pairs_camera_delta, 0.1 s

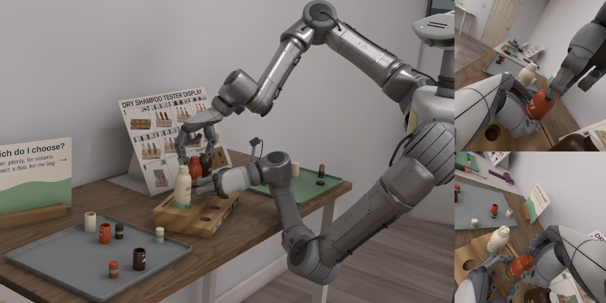R -87 18 1672, -7 95 29, -99 -4 -10, 36, tips 14 25 134, 25 76 136, 7 77 135, -11 43 71. L -87 91 1686, -86 19 48, 44 -22 87, 37, tips 14 -23 134, 25 -76 135, 7 -76 136, -11 -46 60. Base. Camera 1497, 7 -96 -28

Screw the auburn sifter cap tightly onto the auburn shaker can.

R: position x=-2 y=+0 z=+0 rotation rx=-0.4 ry=-9.7 rz=-2.6 grip=+1 thumb thumb_x=+0 thumb_y=+0 thumb_z=+0 index index_x=+1 index_y=+1 index_z=+0 middle middle_x=+0 middle_y=+0 middle_z=+0 ring ring_x=+0 ring_y=+0 ring_z=+0 | L: position x=+0 y=+0 z=+0 grip=-15 thumb thumb_x=+3 thumb_y=-32 thumb_z=-10 index index_x=-2 index_y=+17 index_z=-5 middle middle_x=+0 middle_y=+15 middle_z=-5 ring ring_x=+0 ring_y=+0 ring_z=+1 | base forward=+0 left=+0 turn_left=+0.0
